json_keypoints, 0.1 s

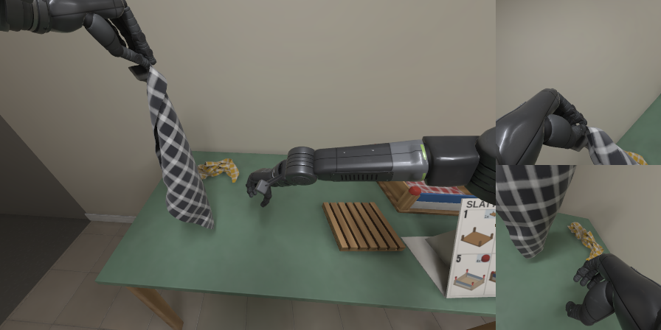R 475 12 189, -1 7 -100, 73 68 4, 37, tips 15 21 124, 21 72 126, 4 73 125, -12 73 121, -27 76 109. L 454 238 580, 55 -21 -81, -76 29 -59, 0, tips 15 -43 123, 21 -52 126, 3 -45 124, -12 -47 121, -27 -48 109. Base. Head 5 38. Camera 78 9 636, 78 7 -62, 9 -100 0
{"right": {"points": [476.5, 3.8, 308.4, 454.4, -7.1, 187.6, 495.6, 31.7, 189.9], "thumb": [15.1, 21.1, 124.1], "index": [21.2, 72.5, 125.5], "middle": [3.8, 73.1, 125.2], "ring": [-12.1, 73.2, 121.1], "little": [-27.4, 75.6, 109.0]}, "left": {"points": [388.7, 263.3, 677.5, 446.9, 241.4, 574.4, 462.1, 235.6, 586.1], "thumb": [15.5, -42.9, 122.9], "index": [21.3, -52.2, 126.2], "middle": [2.7, -45.5, 124.3], "ring": [-12.3, -47.2, 121.5], "little": [-27.1, -48.4, 109.1]}, "base": [0.0, 0.0, 0.000], "head": [0.089, 0.664]}

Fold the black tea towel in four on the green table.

{"right": {"points": [477.7, -2.4, 312.7, 451.9, -5.5, 192.0, 496.0, 31.7, 195.5], "thumb": [15.3, 20.9, 124.1], "index": [21.2, 73.5, 125.5], "middle": [3.8, 73.5, 125.2], "ring": [-12.0, 74.0, 121.1], "little": [-28.0, 75.1, 109.0]}, "left": {"points": [391.5, 256.5, 676.3, 452.1, 237.3, 574.0, 467.6, 231.9, 586.2], "thumb": [20.1, -73.4, 105.1], "index": [18.9, -29.0, 115.2], "middle": [5.5, -37.2, 119.3], "ring": [-12.3, -47.6, 121.5], "little": [-27.5, -49.2, 109.1]}, "base": [-0.1, 0.1, 0.000]}
